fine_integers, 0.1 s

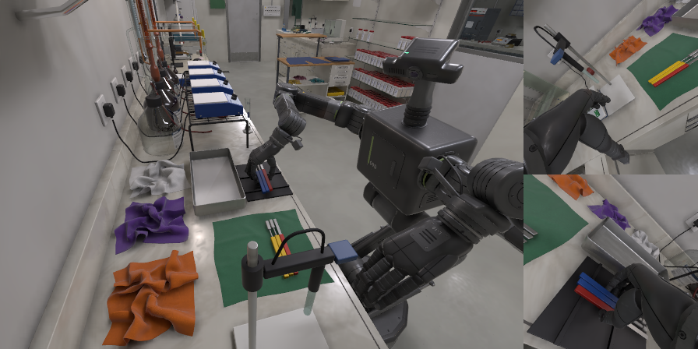R 475 -133 24, 0 0 -100, 100 1 0, 33, tips 15 15 124, 21 63 126, 5 63 125, -13 62 122, -28 92 108. L 386 378 154, 0 0 -100, -100 0 0, 96, tips 15 12 123, 21 -106 124, 4 -106 125, -13 -107 122, -28 -104 102. Base. Camera 675 561 547, -23 -79 -57, -96 26 2
47543,-13264,2444,-22149,-22279,55,3310,1482,1525,12435,2084,6342,12578,451,6329,12464,-1262,6198,12176,-2765,9189,10827,38574,37817,15444,22197,-22184,1,9600,1507,1201,12308,2108,-10566,12424,400,-10619,12530,-1252,-10691,12154,-2812,-10437,10222,0,0,0

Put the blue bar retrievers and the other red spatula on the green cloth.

47544,-13265,2448,-22147,-22275,57,1829,1475,3039,12228,2089,5375,12245,464,6033,12362,-1248,5955,12100,-2719,9198,10848,38567,37824,15445,22192,-22180,1,9600,1507,1201,12308,2108,-10566,12423,400,-10619,12530,-1252,-10691,12154,-2812,-10437,10222,-5,-3,1
